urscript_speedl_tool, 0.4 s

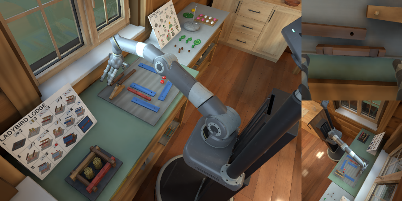R -210 953 1080, -13 99 7, -52 0 -85, 152, tips 0 -93 176, 30 125 157, 0 91 178, -30 124 157. Base. Camera 1025, 3 75 66, 100 -4 0

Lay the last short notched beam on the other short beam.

speedl(in_tool([0.008, 0.001, 0.040, 0.00, 0.00, 0.00]), a=5)
rq_move(0)
set_thumb([0.000, 0.000, 0.000])
set_index([0.000, 0.000, 0.000])
set_middle([0.000, 0.000, 0.000])
set_ring([0.000, 0.000, 0.000])
set_base([0.000, 0.000, 0.000])
